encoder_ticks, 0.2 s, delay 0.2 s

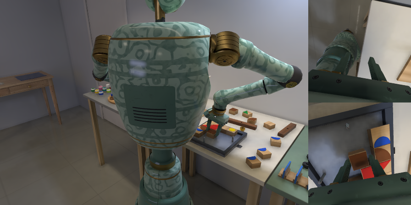R joints 46 63 -99 127 52 -67 130, 240 -230 44, 10 15 -98, 53 83 18, 49. L joints 57 37 -98 123 79 -99 -5, 273 126 86, 1 1 -100, 81 -58 1, 49. Torso joints 451. Base. Camera -774 -186 628, 89 25 -38, 25 -97 -4
2567,2764,918,3495,2638,1289,3532,49,2693,2471,936,3444,2950,918,1995,49,451,0,0,2048

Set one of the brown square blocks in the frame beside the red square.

2552,2765,935,3495,2587,1355,3519,49,2693,2470,936,3445,2950,917,1997,49,451,0,0,2048
